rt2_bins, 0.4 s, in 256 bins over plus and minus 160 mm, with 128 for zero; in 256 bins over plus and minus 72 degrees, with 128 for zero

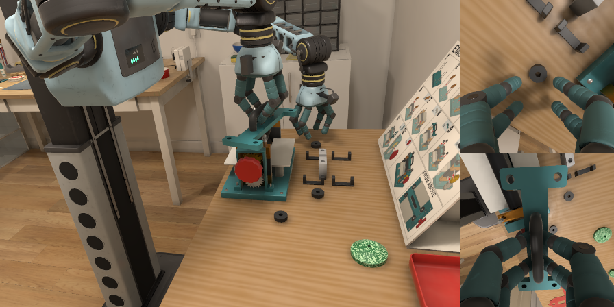R 425 -128 1006, 1 -1 -100, 95 -31 1, 0, tips 18 -7 130, 19 6 129, -19 8 130, -19 -6 130. L 512 149 845, -1 0 -100, -76 -65 1, 38, tips 18 27 131, 19 -27 131, -19 -27 131, -19 27 131. Base. Camera 546 -757 1257, -26 85 -46, 96 24 -10

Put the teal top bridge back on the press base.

0 110 197 127 128 128 150 255 128 126 129 128 131 130 128 132 129 128 125 129 128 128 128 128 128 128 168 128 128 128 128 128 128 128 128 128 128 128 128 128 128 128
